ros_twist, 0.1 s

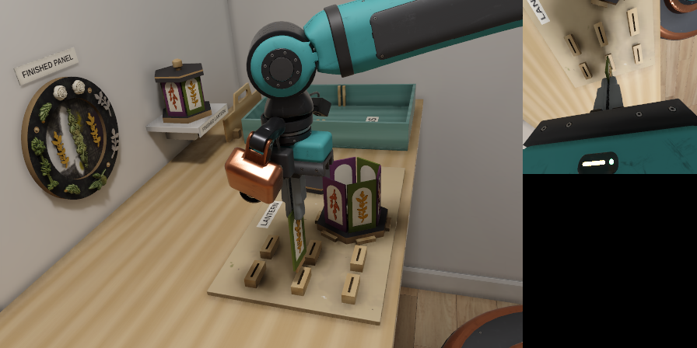R 545 -4 151, 0 1 -100, -92 40 0, 2. Camera 544 559 512, 7 -88 -46, -99 -2 -11

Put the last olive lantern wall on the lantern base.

twist: {linear: {x: -0.019, y: -0.086, z: 0.002}, angular: {x: -0.01, y: 0.01, z: -1.43}}
gripper: {position: 0.000}
